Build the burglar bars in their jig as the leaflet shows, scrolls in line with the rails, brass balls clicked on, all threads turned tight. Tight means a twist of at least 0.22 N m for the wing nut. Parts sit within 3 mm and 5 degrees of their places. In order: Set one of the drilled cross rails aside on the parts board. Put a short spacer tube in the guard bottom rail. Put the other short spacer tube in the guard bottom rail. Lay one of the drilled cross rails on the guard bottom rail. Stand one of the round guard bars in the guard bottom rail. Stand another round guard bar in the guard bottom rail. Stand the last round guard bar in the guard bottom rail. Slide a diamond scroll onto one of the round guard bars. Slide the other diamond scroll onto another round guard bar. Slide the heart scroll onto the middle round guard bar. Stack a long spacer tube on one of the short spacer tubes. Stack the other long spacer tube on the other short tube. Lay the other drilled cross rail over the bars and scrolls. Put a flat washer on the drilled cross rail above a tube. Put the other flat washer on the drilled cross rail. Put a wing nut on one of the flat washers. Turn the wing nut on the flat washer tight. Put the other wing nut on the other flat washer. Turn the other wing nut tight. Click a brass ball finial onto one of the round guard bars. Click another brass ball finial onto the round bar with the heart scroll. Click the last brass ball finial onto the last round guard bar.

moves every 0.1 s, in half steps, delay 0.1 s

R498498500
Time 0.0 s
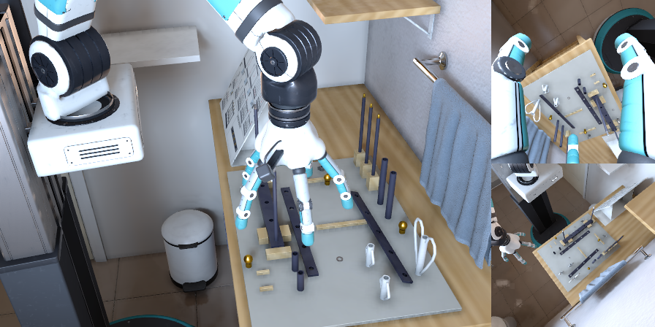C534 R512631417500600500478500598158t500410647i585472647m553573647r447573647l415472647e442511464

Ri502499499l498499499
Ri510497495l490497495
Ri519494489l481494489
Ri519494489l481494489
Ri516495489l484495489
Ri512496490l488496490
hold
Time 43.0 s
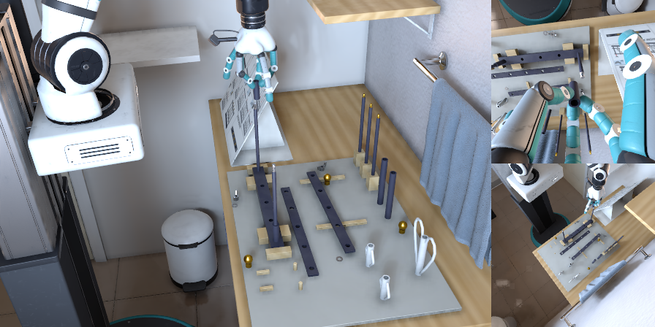C534 R500646559500600500580500560010t500488645i589471645m509511646r493510645l411471645e444514510

hold
hold
hold
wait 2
R494498506504500502500
R490500512506500502500
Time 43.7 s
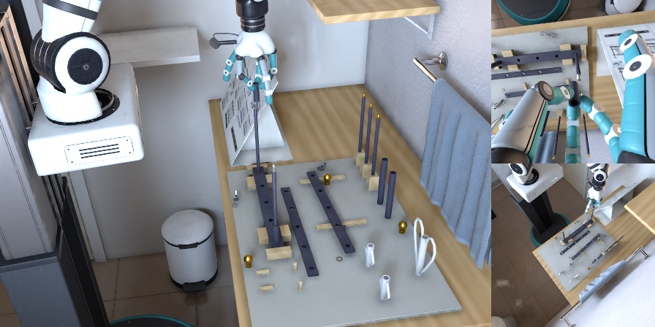C534 R500647560500600501580500560010t500488645i589471645m509511646r493510645l411471645e444514510

R492502508506500502500
R496506502
R498508498t501515490m487487489r511492492
R498508498
R498510498
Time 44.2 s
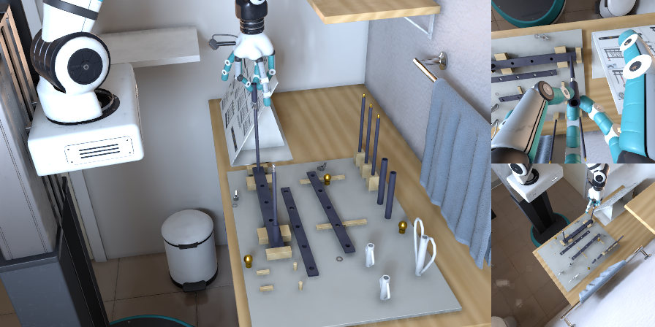C534 R498649562498600504580499560010t500488645i589471645m509511646r493510645l411471645e445514511

R498510498
hold
Rt501516490m487486488r512491492
hold
hold
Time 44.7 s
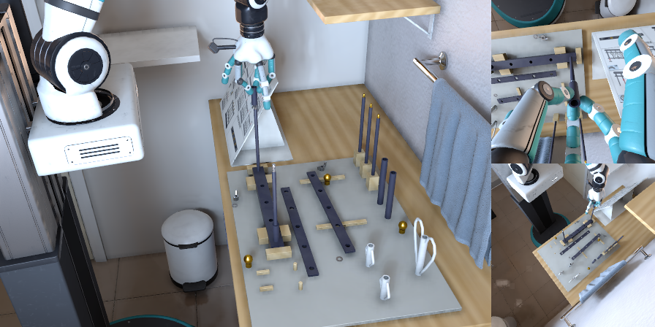C534 R498651562498600504580499560010t500488645i589471645m509511646r493511645l411471645e446515512

hold
R500526498498500498500t501515490
R498554500492500492500
R496558502482500482500t501515491m487486489r511491492
R494548502475500471500
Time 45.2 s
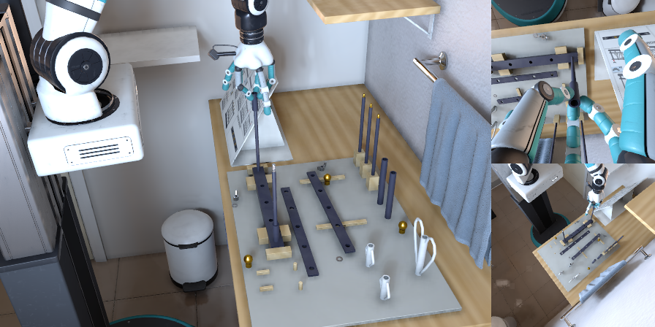C534 R499658562502600499580499560010t500488645i589471645m509512646r493511645l411471645e449519518

R492544502473500465500
R492542502471500463500t501514491
R494540502471500463500t501514492m488487490r511491492
R496548504473500463500t501513492
R496564502477500469500t501513492m490487490
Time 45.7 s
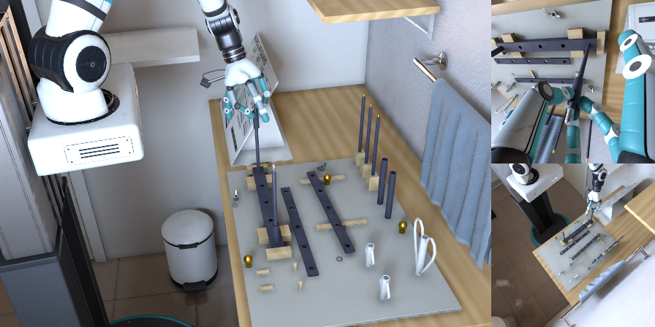C534 R498671563534590473578489562011t500488645i589471645m507512645r494513646l411471645e447530536

R496576500485500478500t501512492m491488491r507490492
R498582498494500488500t501512493m492489492r506489493
R500582498t501512493m493489493
R500574498t501514492m492489492r506489493
R500560498t501514492r506488493
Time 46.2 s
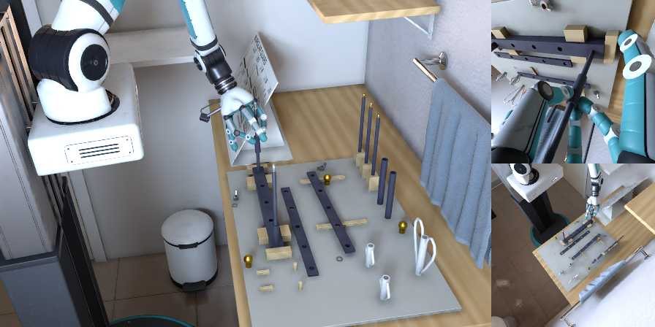C534 R498693563545582465576485563011t500487646i589471645m507511645r495513646l411471645e451549551

R498546498t501514491m492489492r505488492
R498534498t501514491
R500526498t501514492m493489493r505488493
R500516498t502514491r505487492
R500506498t502515491m493488492r505486492
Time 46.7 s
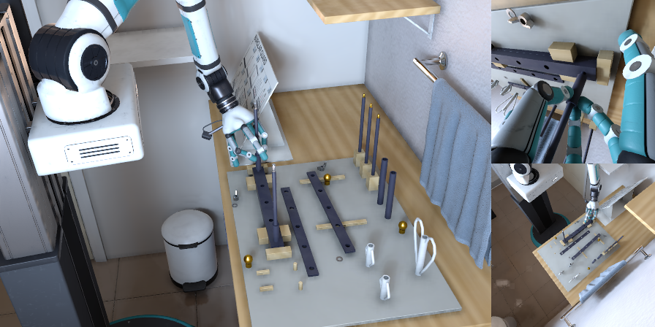C534 R498704563545582465576485563011t500487646i589471645m507511645r494513646l411471645e453557555

Rt502515491
Rt502515491
Rt502515491
Rt501508496m496493496r503492496
Rt500501500m500499500r500499500
R498500498t500499500m500501500r500501500
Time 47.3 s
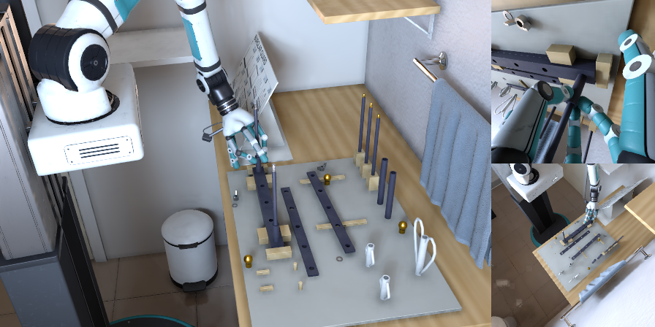C534 R498704563545582465576485563011t500487646i589471645m507511645r493513646l411471645e453557555

R498498498m501501500r500501500
R496492498t500499499r500500499
R492480496498500498500m501501499r499500499
R492458492496498498500t500496499m503504499r497503499
R498430488496496498500t500491500i511496494m505507500r493507499l489496494
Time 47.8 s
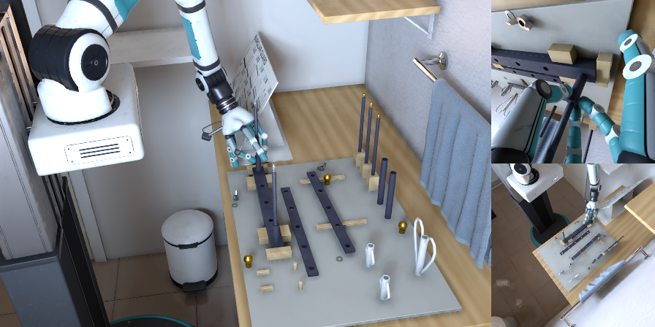C534 R497702563546581464576485564015t500485646i589471645m509513645r492514646l411471645e451553554

R508408488t500488501i516495491m508510502r490510500l484495491
R516396494502502500500t500489501i518494489m507509502l484495490
R530394499508508504500i512496491r495505501l488496491
R546400499516512510500i507498494l491497492
R564418484522518515500m501501500l493498494
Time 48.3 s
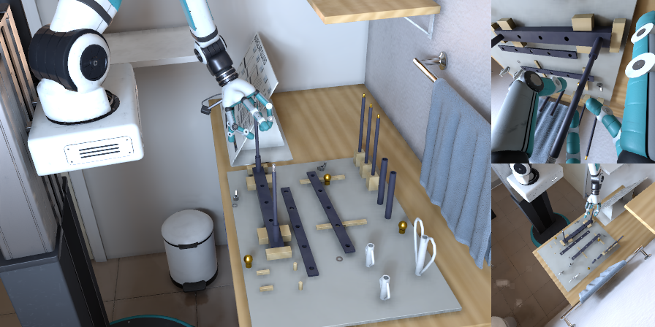C534 R502676562544583466577484562042t500471646i607465634m517523646r483524646l393465634e449532538

R579444462529524519500i503499498
R587472444533526521500
R584500430531524521500i504499497
R578520422525522519500i505499496
R568538418521522519500
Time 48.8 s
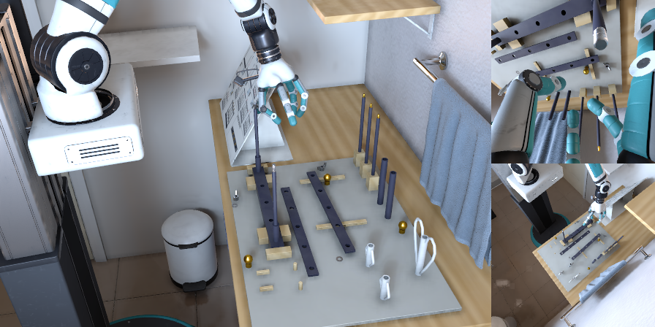C534 R524668549521596484591487539043t500470646i610464632m517524646r482524646l388464630e462527519

R560550420518520518500i502499498
R552562425516516514500
R544570431514514512500
R538580439510512512500
R533590447506508508500
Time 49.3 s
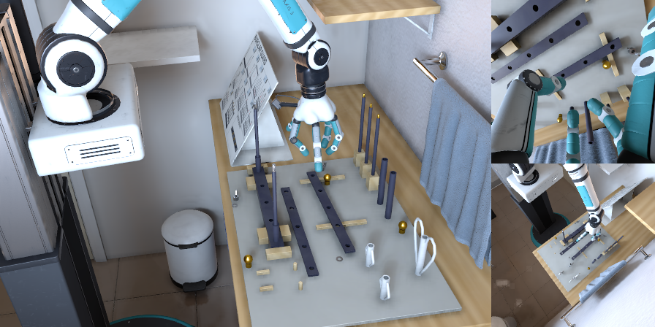C534 R539684529504600497598497521043t500470646i613463629m517524646r482524646l388464630e482542508

R525598457504506504500
R515598470504504502500
R508592482
R504570490
R500532496
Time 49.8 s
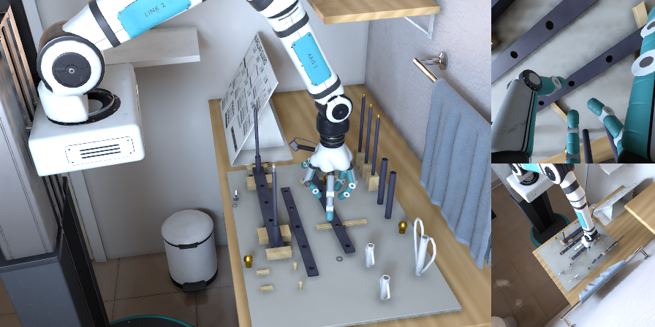C534 R544711521500600500599500517043t500470646i613463629m517524646r482524646l388464630e493562506

hold
R498496498500500500500
R498498498
hold
hold
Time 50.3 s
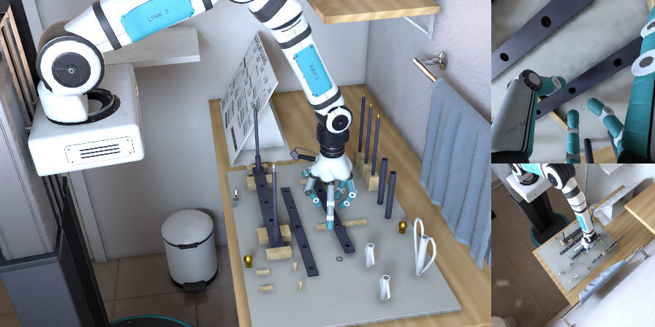C534 R544713520500600500599500517043t500470646i613463629m517524646r482524646l388464630e494563506

R498516500t500501500m499499500r500499500
R496532500t500505500m497496500r502496500
R496524500r503496500
Rt500505500m497496500
R500498498t500505500m497496500r503496500
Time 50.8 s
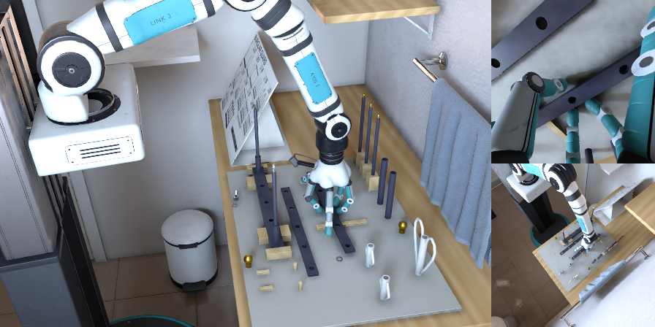C534 R544718521500600500599500517035t500475646i613463629m515520647r485521646l388464630e495567507

Rt500505500m497496500r503496500
Rt500505500m497496500
Rt500505500m497496500r503496500
Rt500501500m500499500r500499500
Rt500511494i499501501m494491495r506492495l502500502
Rt500521486i496502504m489484488r511484489l506502505
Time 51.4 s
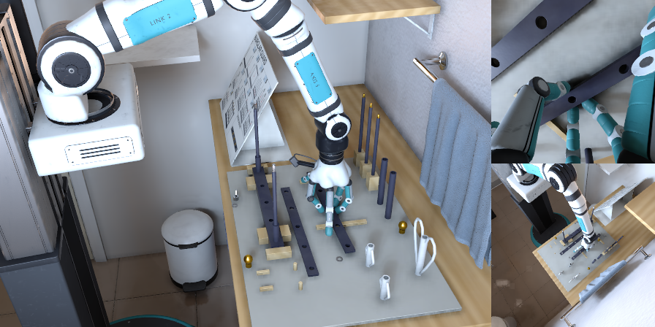C534 R544718521500600500599500517027t500479648i613463629m512518647r487518647l388464630e495567507

Rt500529480i493502506m485478483r515479484
Rt500527481r512480485l506502505
Ri494502505m490478486r510479487l506502505
Ri494502505m492478487r507479488l506502505
Rt500527481i494502505m493478487l506502504
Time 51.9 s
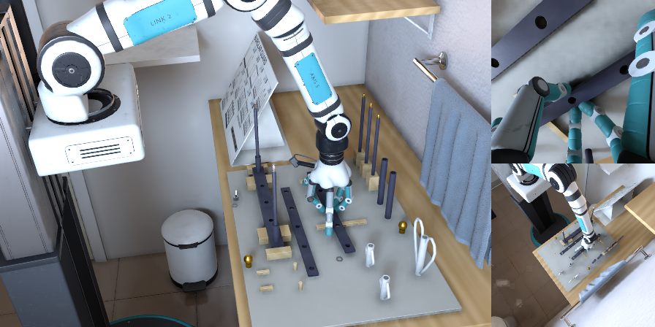C534 R544718521500600500599500517020t500482646i605466636m507516645r493516644l395466636e495567507

Ri494502504m494478487r506479487l506502504
R500494498i497501502r506478487l506502504
Rm494477486l507502504
Ri497501502m495477486r505478487
hold
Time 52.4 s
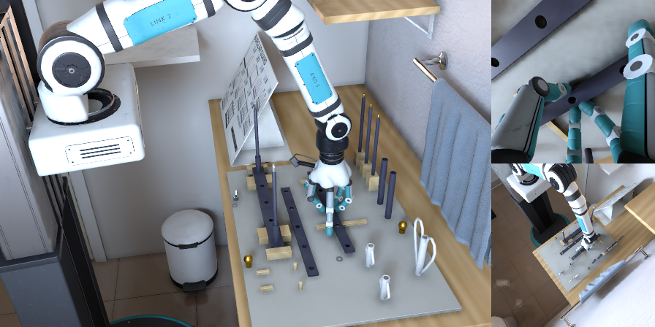C534 R544718521500600500599500517020t500481646i599468640m507516645r492516645l405469642e495567507

Rm496477486r504478487l503501502
R498482498m496477487l503501502
R496456498
R488430500m497477487r503478488l501500500
R476408501
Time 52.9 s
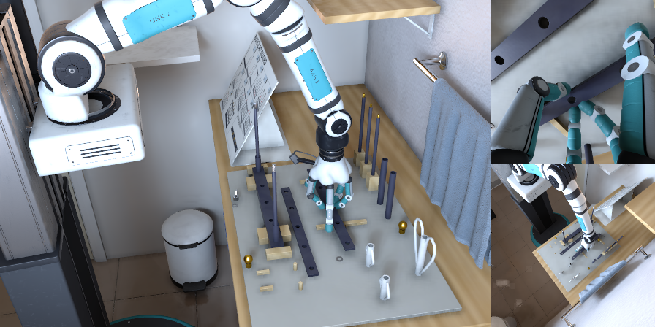C534 R544712521500600500599500517020t500481646i596469642m507515645r492515645l409471645e492559506

R468400503500502500500
R462402503m498477487r502478488l501500500
R456406503
R452406503500502502500m499477488l502501501
R448408505r501478489
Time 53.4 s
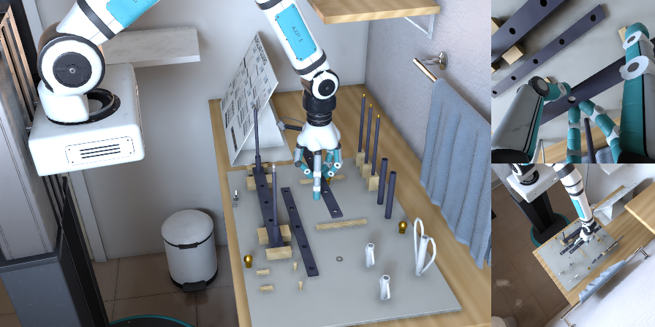C534 R534686522501600500599499516020t500481646i596469642m508515645r491515645l410471645e478536505

R446410505500502500500
R444412503500502500500m500477488r500478489
R442412504500502502500
R440414504500502502500
R436418504t500529480m501477489
